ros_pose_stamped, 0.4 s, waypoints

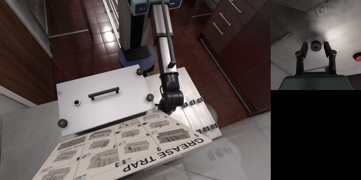R 796 -174 13, 0 1 -100, -94 34 0, 52. Camera 931 -418 767, -38 19 -91, 32 95 6
pose: {position: {x: 0.7961, y: -0.1742, z: 0.0134}, orientation: {x: -0.573, y: 0.820, z: 0.001, w: 0.003}}
gripper: {position: 0.0518}

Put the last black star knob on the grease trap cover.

pose: {position: {x: 0.7963, y: -0.1743, z: 0.0132}, orientation: {x: -0.573, y: 0.820, z: 0.001, w: 0.003}}
gripper: {position: 0.0118}
